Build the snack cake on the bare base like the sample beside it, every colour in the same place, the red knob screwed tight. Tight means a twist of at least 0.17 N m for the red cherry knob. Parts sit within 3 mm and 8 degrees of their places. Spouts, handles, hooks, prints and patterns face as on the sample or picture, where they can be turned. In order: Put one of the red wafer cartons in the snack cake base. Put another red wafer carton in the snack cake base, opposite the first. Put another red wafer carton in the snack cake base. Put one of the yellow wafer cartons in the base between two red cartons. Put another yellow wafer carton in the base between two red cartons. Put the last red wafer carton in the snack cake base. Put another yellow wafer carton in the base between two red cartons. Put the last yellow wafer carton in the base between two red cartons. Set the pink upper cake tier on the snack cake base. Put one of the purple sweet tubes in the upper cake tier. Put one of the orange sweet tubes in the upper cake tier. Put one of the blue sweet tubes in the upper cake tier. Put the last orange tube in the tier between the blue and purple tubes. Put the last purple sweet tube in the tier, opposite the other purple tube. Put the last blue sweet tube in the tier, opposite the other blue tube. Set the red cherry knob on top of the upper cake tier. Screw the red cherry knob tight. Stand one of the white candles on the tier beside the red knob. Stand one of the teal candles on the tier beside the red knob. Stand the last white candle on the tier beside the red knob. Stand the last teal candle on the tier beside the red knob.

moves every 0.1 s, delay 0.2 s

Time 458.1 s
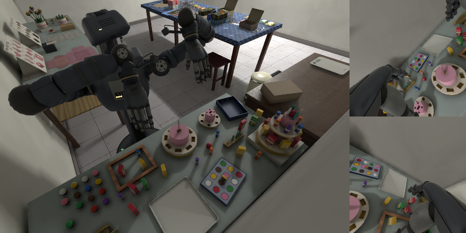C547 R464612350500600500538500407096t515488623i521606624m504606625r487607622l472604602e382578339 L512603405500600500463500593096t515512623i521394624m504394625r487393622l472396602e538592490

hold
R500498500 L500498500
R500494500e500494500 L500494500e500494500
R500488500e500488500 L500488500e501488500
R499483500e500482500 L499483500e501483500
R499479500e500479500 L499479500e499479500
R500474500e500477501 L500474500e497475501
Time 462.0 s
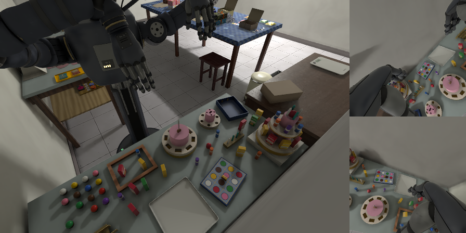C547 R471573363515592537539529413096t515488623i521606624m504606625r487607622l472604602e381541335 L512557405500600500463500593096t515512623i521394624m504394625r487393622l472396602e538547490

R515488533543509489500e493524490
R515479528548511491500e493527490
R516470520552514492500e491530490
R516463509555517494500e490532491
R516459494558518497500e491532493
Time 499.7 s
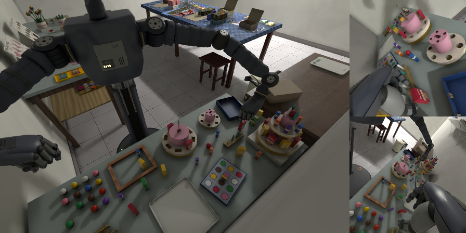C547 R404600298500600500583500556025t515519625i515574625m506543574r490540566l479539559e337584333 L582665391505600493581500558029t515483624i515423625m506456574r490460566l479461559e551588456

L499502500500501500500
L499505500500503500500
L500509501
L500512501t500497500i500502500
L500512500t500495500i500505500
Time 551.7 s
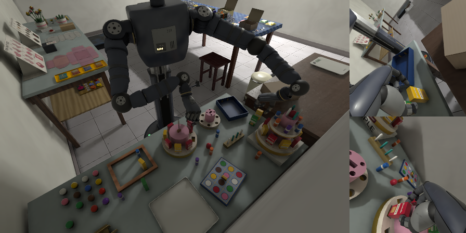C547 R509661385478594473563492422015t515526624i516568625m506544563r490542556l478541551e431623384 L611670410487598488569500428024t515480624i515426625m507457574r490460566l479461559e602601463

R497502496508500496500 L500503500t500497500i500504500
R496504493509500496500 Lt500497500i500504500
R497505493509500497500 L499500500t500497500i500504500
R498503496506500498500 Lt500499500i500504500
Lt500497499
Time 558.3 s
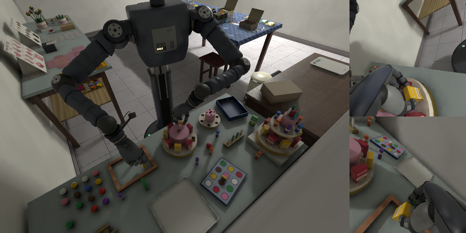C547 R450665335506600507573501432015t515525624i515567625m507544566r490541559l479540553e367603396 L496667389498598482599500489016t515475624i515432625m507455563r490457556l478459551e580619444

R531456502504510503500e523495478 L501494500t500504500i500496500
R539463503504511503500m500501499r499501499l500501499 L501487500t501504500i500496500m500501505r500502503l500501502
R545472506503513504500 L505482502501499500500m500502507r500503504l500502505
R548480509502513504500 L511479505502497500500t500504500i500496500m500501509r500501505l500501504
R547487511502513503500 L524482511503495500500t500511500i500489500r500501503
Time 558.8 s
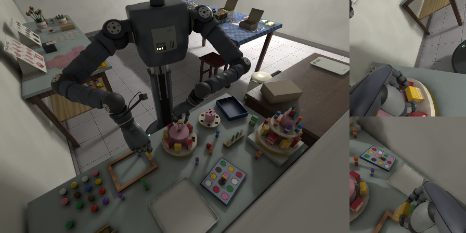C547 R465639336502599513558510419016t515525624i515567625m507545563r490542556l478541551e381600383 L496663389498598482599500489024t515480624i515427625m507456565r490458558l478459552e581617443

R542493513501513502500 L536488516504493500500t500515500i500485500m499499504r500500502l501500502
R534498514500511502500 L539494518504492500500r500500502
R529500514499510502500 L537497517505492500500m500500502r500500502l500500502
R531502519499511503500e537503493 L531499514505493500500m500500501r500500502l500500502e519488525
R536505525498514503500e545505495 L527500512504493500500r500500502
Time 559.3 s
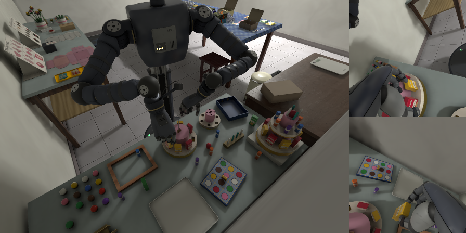C547 R488634342500599515537514408016t515525624i515567625m507545563r489542556l478542551e404603375 L513656396500599488600500501046t515495624i515412625m506456573r490459562l479460557e594611456

R538510531497516503500e550508499 L533502514504493501500r500500502
R536515537497517504500e551511504 L540505517505492501500r500500502l501500501
R530523538497516504500 L539510518505492501500
R524531536497515504500e540512511 L533515515504493500500l500501501
R515537526498513504500e529502506 L520516509502495500500
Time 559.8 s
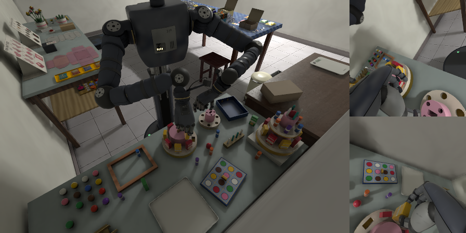C547 R508640358497599511508511401016t515525624i515567625m507545563r489542556l478542551e430608375 L532657404500600497599500516048t515496624i515411625m506456574r490460565l479460559e603605472

R507538514499510503500e518500504 L507514503501498500500
R502531505500506501500e508504504 L501508500
R500520501500502500500
R500509501 L499500500
R500502501
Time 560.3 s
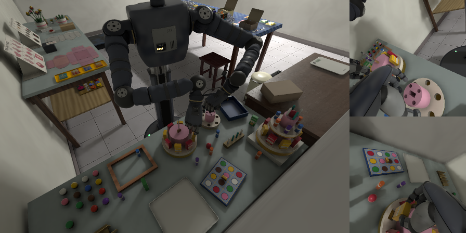C547 R514657367494599509489508401016t515525624i515567625m507545563r489542556l478542551e440610377 L540664408500600500598500522048t515496624i515411625m506456574r490460566l478461560e604605477

hold
hold
hold
hold
Li500499500m500500501
Lt500504501i502495501m500499512
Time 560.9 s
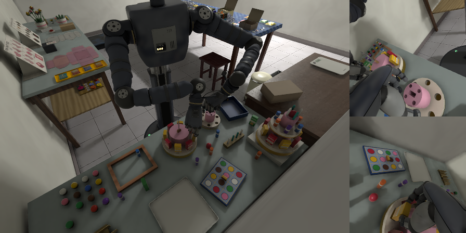C547 R514659367494599509489508401016t515525624i515567625m507545563r489542556l478542551e439611378 L540664408500600500598500522048t515496624i515411625m506456574r490460566l478461560e604605477

Lt500509500i505491501m499486535
Lt500513499i506490500m499463546
Lt500512498i507489498m500443537
Lm501457517
Lm501473502
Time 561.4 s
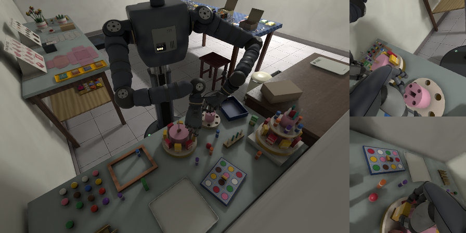C547 R514659368494599509489508401016t515525624i515567625m507545563r489542556l478542551e439611378 L540664408500600500598500522083t515509624i521399625m505423623r490460566l478461560e604605477

Lm501488499
hold
hold
hold
R500503500
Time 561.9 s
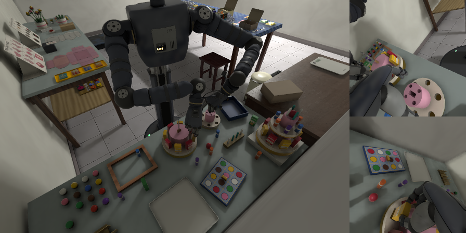C547 R514659368494599509489508401016t515525624i515567625m507545563r489542556l478542551e439611378 L540664408500600500598500522096t515512623i524394624m506394625r490460566l478461560e604605477

R500506500500500501500
R500505500
R500503500
R501502499499500499500
R501502499499500498500
R498502500497500495500
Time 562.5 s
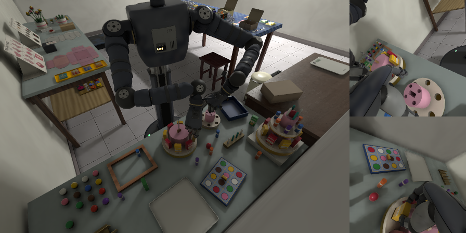C547 R514661367493599509489508401016t515525624i515567625m507545563r489542556l478542551e440612378 L540664408500600500598500522096t515512623i524394624m506394625r490460566l478461560e604605477

R495502502495500492500
R493504504495500491500
R493505505496500492500
R495503503497500495500
R499501501
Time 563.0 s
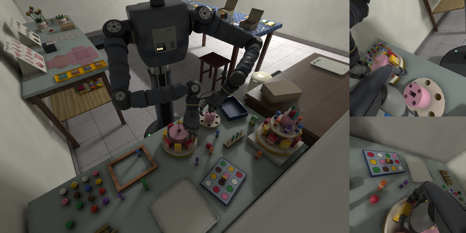C547 R513663368505600501490502401016t515525624i515567625m507545563r489542556l478542551e432615379 L540664408500600500598500522096t515512623i524394624m506394625r490460566l478461560e604605477

hold
hold
hold
hold
R500500499
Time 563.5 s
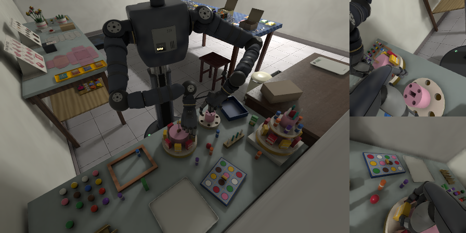C547 R512664369508600499490500401016t515525624i515567625m507545563r489542556l478542551e431616379 L540664408500600500598500522096t515512623i524394624m506394625r490460566l478461560e604605477

hold
hold
R499500500
hold
hold
R500500500
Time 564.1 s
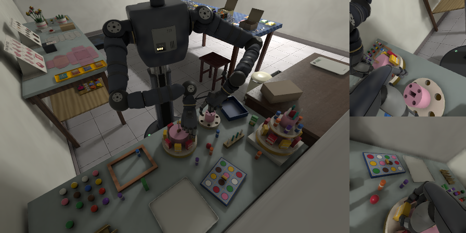C547 R512664368508600499490500401016t515525624i515567625m507545563r489542556l478542551e431616379 L540664408500600500598500522096t515512623i524394624m506394625r490460566l478461560e604605477

hold
hold
hold
hold
hold
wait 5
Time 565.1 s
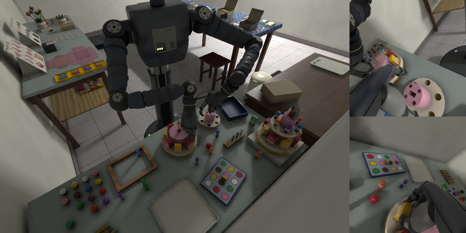C547 R512664368508600499490500401016t515525624i515567625m507545563r489542556l478542551e431616379 L540664408500600500598500522096t515512623i524394624m506394625r490460566l478461560e604605477

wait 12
Lt500491501i500507501m500504500
Lt500483501i500516501m500512500
Lm500512500
Lt500494500i500505500m500512500
Lt500498500i500502500m500505500
Lm500504500
hold
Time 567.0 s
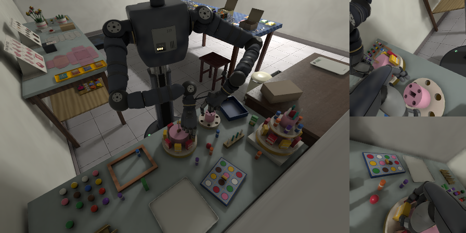C547 R512664368508600499490500401016t515525624i515567625m507545563r489542556l478542551e431616379 L540664408500600500598500522073t515497624i524409625m506409625r490460566l478461560e604605477

Li500501500
hold
L500503500
L500506500
Rt500513497r500501500 L499510500
L499512500t500495500i500505500m500504500
L500511500t500494500i500506500m500505500
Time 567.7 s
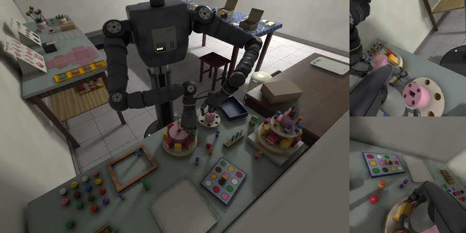C547 R512664368508600499490500401016t515525624i515567625m507545563r489542556l478542551e431616379 L540666408500600500598500522071t515496624i524410625m506411625r490460566l478461560e603606477

L500509501m500505500
L500505501t500495500i500505500m500505500
L500502500t500495500i500505500m500505500
L500501499i500505500m500505500
Lt500496500i500505500m500505500
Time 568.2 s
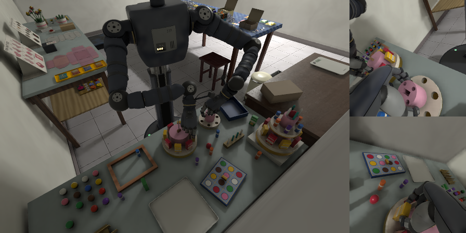C547 R512664368508600499490500401016t515525624i515567625m507545563r490543556l478542551e431616379 L540670408500600500598500522057t515489624i524418625m506417625r490460566l478461560e602608477

Lt500499500i500501500m500501500
Lt500491500i499503500m500503500r500500499l501499499
Lt501483498i499506499m500506498r500500497l501500497
Lt501479497i499509499m500509498
Li499510499r500500497l501500497
Lt501479497i499512499m500511498r500500497l501499497
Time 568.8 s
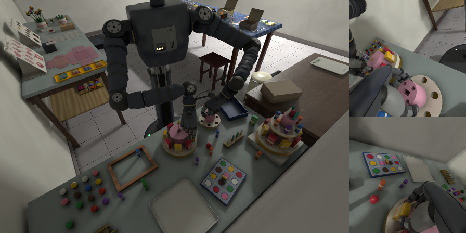C547 R512664368508600499490500401016t515525624i515567625m507545563r490543556l478542551e431616379 L540671408500600500598500522050t515485624i524421625m506420625r490460564l479461557e602608477

hold
R500502500 Lr500500497l500500498
R500504500 Lr500500497l500500498
R500505500
R500505500t501510498i501491498 Lt502479496r500499498l500499498
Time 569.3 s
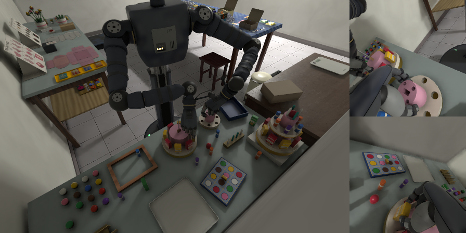C547 R512665368508600499490500401016t515525624i515567625m507545563r490543556l478542551e431616379 L540671408500600500598500522049t515486625i524422626m506421625r490460559l479460554e602608477

R500504500t500503499i500497499
Rt500499500i500501500
Rt500498500i500502500 Lr499499499l500499499
R499499500t500497500i500503500
R499494500t500496500i500504500
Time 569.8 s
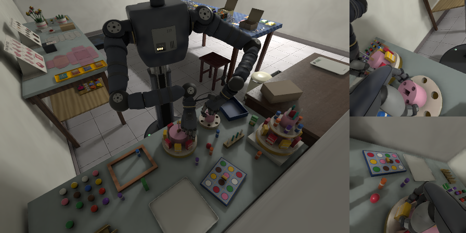C547 R512667368508600499490500401019t515523624i515569625m507545563r490543556l478542551e431617380 L540671408500600500598500522049t515485624i524422626m506421625r490459557l479459552e602608477

R500487500t500497500 L500499500r500499499
R500475500500499500500i500503500m500499505r500500503l500499501e501487493 L500494501
R498465499500497501500m500498507r500500504l501498505e500482490 L500486500
R494457497500495501500m500498508r501496505l500499504e495479488 L499473499
R489453495500494501500i500501500m500500506r500498505l500499503e490477487 L498462499
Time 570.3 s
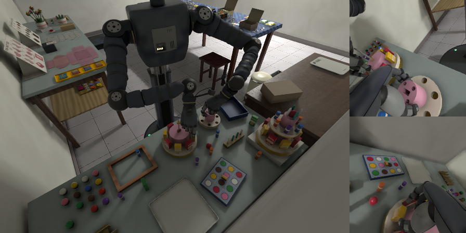C547 R512656368507600499492500400024t514520624i515573625m507544567r490543559l478540552e431612377 L540668408500600500598500522049t515485624i524422626m506421625r490458556l478459551e603607477

R481455490500494501500m500501504r500500503l501498503e481477488 L497454498500501500500
R474462485500493501500r500501503l501498503e471478490 L496450497500502500500
R466472481500492501500r500500502e459481493 L494448496501503500500
R460481478501492501500m500500501r500499503e450483497 L492449494501503500500
R457490475500492501500r500499501l500501501 L489450490500502500500
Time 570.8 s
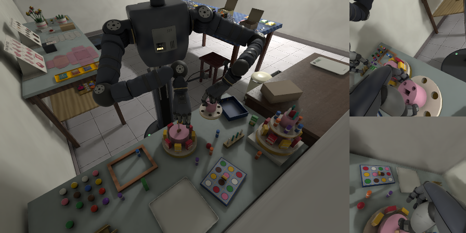C547 R500634362506600500505500400025t514520624i515574625m507544573r490541564l479538558e417600371 L538643406500600500598500519049t515485624i524422626m506421625r490458556l478459551e605599473

R456497475500492501500r500500501 L485452487500502500500
R456500476500491501500l500501501 L480456483500503500500
R455500475500491501500 L476461479500503500500
R455500475500492502500 L471470475500502500500e484490456
R456500475500492501500 L468480473500502500500e481490457
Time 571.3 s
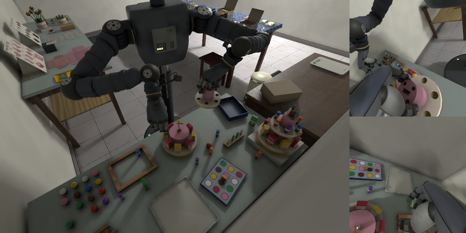C547 R477631350504600501520500402025t514520624i515574625m507544574r490541566l478539559e393595375 L530620400500600499599500514049t515485624i524422626m506421625r490458556l478459551e603594461

R456501475499492501500 L471490475500502500500
R456501475499492501500 L475496479500502500500
R456502476500492501500 L474499477
R457504477500493501500 L470501473499502501500
R462510478499495501500 L465504470499502500500
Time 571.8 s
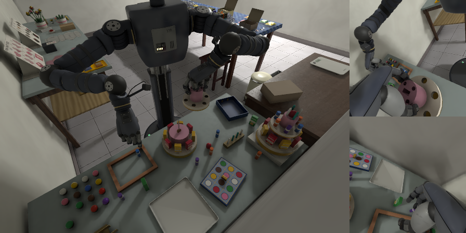C547 R450632336501600501536501407025t514520624i515574625m507544574r490541566l478539559e366587391 L512612385500600500599500510049t515485624i524422626m506421625r490458556l478459551e590590436

R468515482499496500500 L463507469499502500500
R480515489500497500500 L470512474
R492512496500498500500 L480515482500501500500e481503486
R499507500e499497500 L491516492e490504494
R501501501 L498513499e499506501
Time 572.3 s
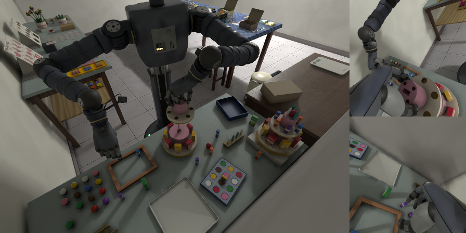C547 R435639328501600501543500410025t514520624i515574625m507544574r490541566l478539559e359585398 L495618371501600500600499507049t515485624i524422626m506421625r490458556l478459551e574591422

L501508501
hold
hold
hold
hold
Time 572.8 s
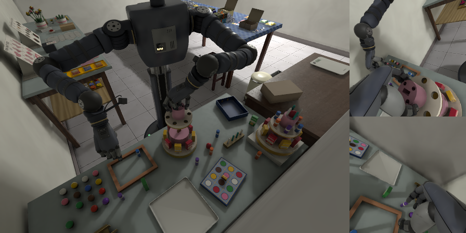C547 R435639328500600500543500410025t514520624i515574625m507544574r490541566l478539559e359584398 L494621371500600500600500507049t515485624i524422626m506421625r490458556l478459551e573593422

hold
R501500501
R501500501
hold
hold
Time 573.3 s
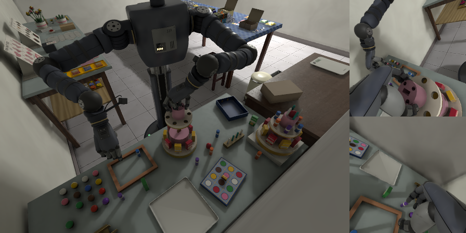C547 R435639328500600500543500410025t514520624i515574625m507544574r490541566l478539559e359584398 L494621371500600500600500507049t515485624i524422626m506421625r490458556l478459551e573593422

L500501501
L500504501
L500506501
L500506500
L499508500
L499511501
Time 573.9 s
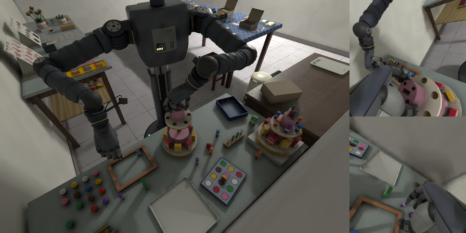C547 R435639328500600500543500410025t514520624i515574625m507544574r490541566l478539559e359584398 L494623371500600500600500507049t515485624i524422626m506421625r490458556l478459551e573594422

L500515501
L501519500
L500521500
L500520500
L500518501
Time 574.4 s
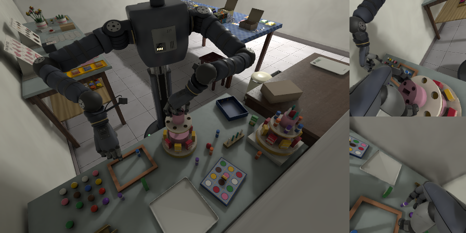C547 R435639328500600500543500410025t514520624i515574625m507544574r490541566l478539559e359584398 L494631371500600500600500507049t515485624i524422626m506421625r490458556l478459551e573598424

L500514501
L500509500
L500505500
L500502501
hold
